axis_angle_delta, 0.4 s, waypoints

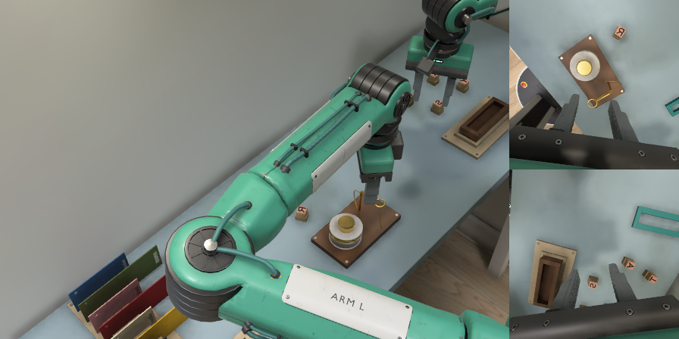R 451 -282 897, 1 1 -100, 96 29 1, 44. L 434 -4 923, 1 1 -100, 60 -80 0, 44. Camera 131 640 1785, 42 -50 -76, -81 -58 -7

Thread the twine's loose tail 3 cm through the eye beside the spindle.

right rotation: 0.44 0.51 0.74 0.5
left position: 0.0 0.1 3.9; rotation: -0.40 0.91 -0.09 0.5
